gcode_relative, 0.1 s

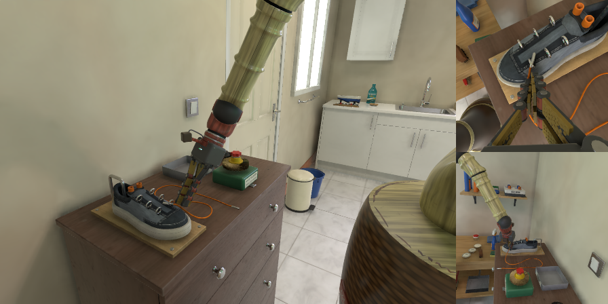R 589 -191 77, 36 35 -87, 68 -73 -1, 0. Base. Camera 354 389 440, 18 -92 -33, -98 -20 1

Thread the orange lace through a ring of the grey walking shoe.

G91 G1 X1.3 Y0.4 Z1.1 A0.0 B0.0 C1.0 S0.0
